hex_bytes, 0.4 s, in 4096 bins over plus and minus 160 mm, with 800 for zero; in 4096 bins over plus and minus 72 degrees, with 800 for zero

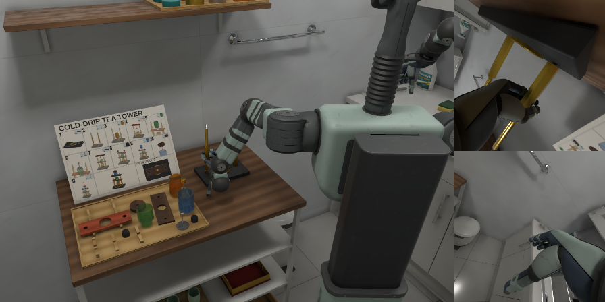R 613 452 1179, 0 100 0, 1 0 100, 81, tips 13 -10 103, 18 89 104, 3 90 105, -11 90 102. L -90 773 1247, -75 -12 65, -65 -1 -76, 0, tips 14 -33 103, 19 -44 104, 4 -40 102, -8 -36 46. Base. Camera 879, 0 52 85, 100 0 0

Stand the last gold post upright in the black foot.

8008008008008008000008008008008008008008008008008008008007E2800800800800800AE37F68DC8117FE75480F8077298277FF80D839800800800
